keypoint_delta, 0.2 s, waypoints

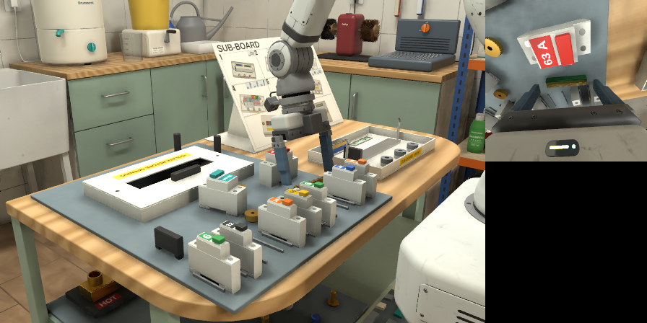R 127 324 841, 16 96 -21, 79 0 61, 107. Base. Camera 373, 0 34 94, 100 1 0

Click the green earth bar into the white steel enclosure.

R501511499501500499501500499 B500500500
